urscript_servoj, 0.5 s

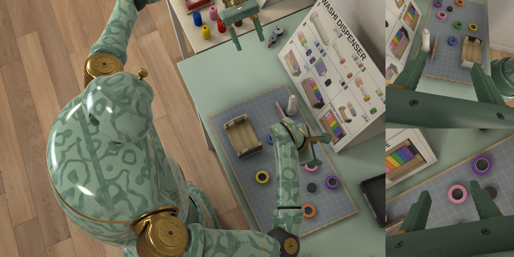R joints 64 22 -68 98 73 -118 -62, 547 -103 122, 46 -12 -88, -25 -97 0, 58. L joints 76 63 -68 85 160 -90 -49, 500 262 255, 0 -82 -57, -100 -1 1, 66. Torso joints 352. Base. Camera 189 -494 1469, 3 42 -91, 92 -36 -13
servoj([1.1220, 0.3806, -1.1933, 1.7109, 1.2785, -2.0672, -1.0874]) # right
rq_move(121) # right
servoj([1.3203, 1.0915, -1.1806, 1.4841, 2.7868, -1.5628, -0.8482]) # left
rq_move(102) # left
set_torso([0.352])
set_base([0.000, 0.000, 0.0000])

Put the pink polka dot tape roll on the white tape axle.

servoj([1.2024, 0.4161, -1.2636, 1.7743, 1.3267, -2.0664, -1.0122]) # right
servoj([1.1090, 1.0739, -0.8331, 1.5552, 2.6921, -1.6623, -0.7146]) # left
set_torso([0.301])
set_base([0.000, 0.000, 0.0001])
